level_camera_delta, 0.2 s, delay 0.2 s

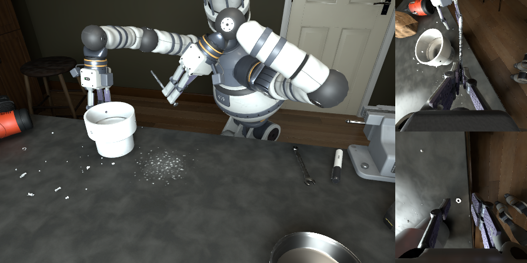R -309 430 760, -7 97 -21, 30 23 93, 46. L -67 319 683, -61 79 7, 56 36 75, 5. Camera 460, 0 54 84, 100 0 0

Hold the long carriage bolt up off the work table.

R499512502502487499500 L500500500500500500495
